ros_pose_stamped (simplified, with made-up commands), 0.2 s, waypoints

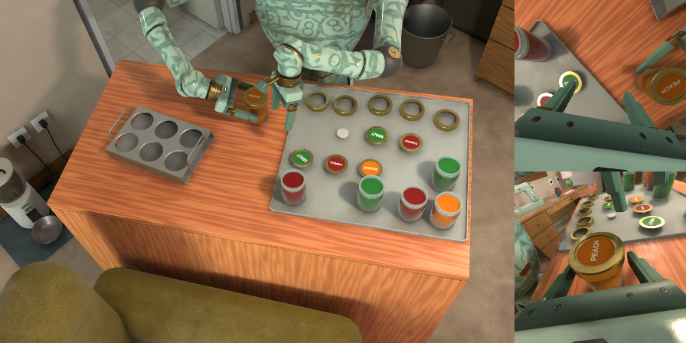R 493 -102 61, -10 91 -40, 99 11 1, 94. L 575 -1 127, 22 -13 -97, -81 -57 -11, 86. Base. Camera 1493 249 1297, -51 -20 -84, -23 97 -9
right_pose: {position: {x: 0.4930, y: -0.1015, z: 0.0610}, orientation: {x: -0.557, y: -0.626, z: -0.366, w: 0.406}}
right_gripper: {position: 0.0935}
left_pose: {position: {x: 0.5747, y: -0.0005, z: 0.1271}, orientation: {x: 0.877, y: -0.463, z: 0.127, w: 0.005}}
left_gripper: {position: 0.0859}
base: {forward: 0.0000, left: 0.0000, turn_left: 0.000}

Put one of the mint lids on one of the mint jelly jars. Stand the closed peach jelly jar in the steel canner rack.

right_pose: {position: {x: 0.4941, y: -0.1000, z: 0.0825}, orientation: {x: -0.709, y: -0.646, z: -0.212, w: 0.190}}
left_pose: {position: {x: 0.6206, y: 0.0611, z: 0.0906}, orientation: {x: 0.960, y: -0.190, z: 0.201, w: 0.032}}
base: {forward: 0.0000, left: 0.0005, turn_left: 0.001}
